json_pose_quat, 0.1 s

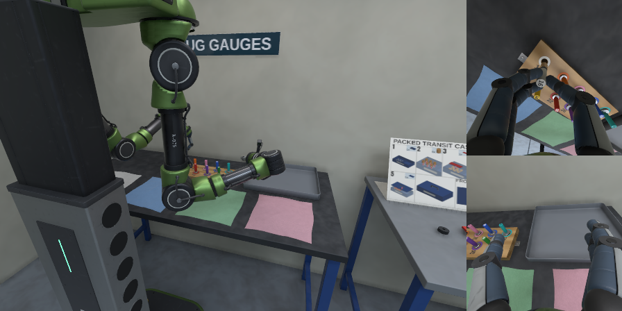R 456 -400 180, 93 7 -37, 8 -100 0, 126, tips 0 -75 146, 12 74 147, -12 74 147. L 607 68 114, -4 3 -100, 57 -82 -5, 2, tips 0 9 144, 12 -11 146, -12 -8 146. Base. Camera -465 -545 577, 89 26 -38, 28 -96 1
{"right": {"position": [0.456, -0.400, 0.180], "rotation": [0.022, -0.826, -0.033, -0.562], "gripper": 0.126, "thumb": [0.000, -0.075, 0.146], "index": [0.012, 0.074, 0.147], "middle": [-0.012, 0.074, 0.147]}, "left": {"position": [0.607, 0.068, 0.114], "rotation": [0.023, -0.954, -0.299, 0.016], "gripper": 0.002, "thumb": [0.000, 0.009, 0.144], "index": [0.012, -0.011, 0.146], "middle": [-0.012, -0.008, 0.146]}, "base": [0.000, 0.000, 0.000]}

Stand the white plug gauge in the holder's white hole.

{"right": {"rotation": [0.021, -0.826, -0.033, -0.562]}, "left": {"position": [0.606, 0.068, 0.099], "rotation": [0.022, -0.954, -0.299, 0.015], "gripper": 0.000, "thumb": [0.000, 0.003, 0.142], "index": [0.012, -0.003, 0.143], "middle": [-0.012, -0.005, 0.145]}}
